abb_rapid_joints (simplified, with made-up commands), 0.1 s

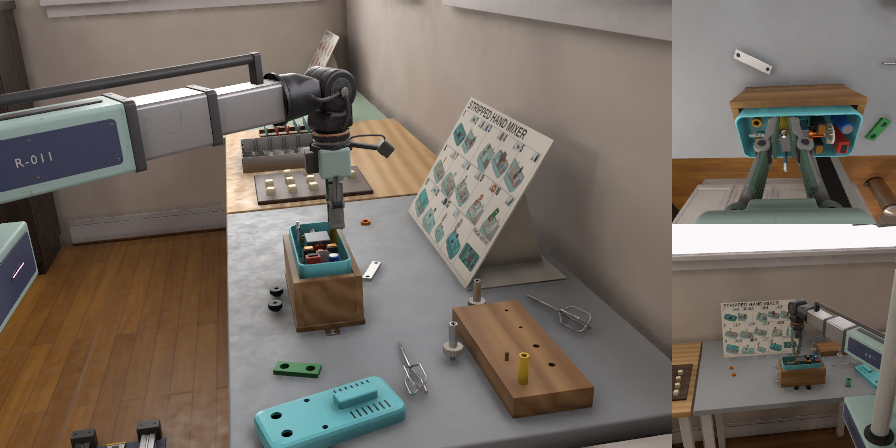R joints -28 91 100 96 1 -91 27, 631 309 144, 0 2 -100, 1 -100 -2, 12. Torso joints 686. Base. Camera 493 -791 562, 12 93 -36, 99 -14 -5
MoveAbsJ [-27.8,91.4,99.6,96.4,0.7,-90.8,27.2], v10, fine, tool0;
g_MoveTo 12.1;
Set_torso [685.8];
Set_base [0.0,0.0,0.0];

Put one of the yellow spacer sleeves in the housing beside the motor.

MoveAbsJ [-27.8,90.8,99.5,96.3,0.7,-90.2,27.1], v40, fine, tool0;
g_MoveTo 7.3;
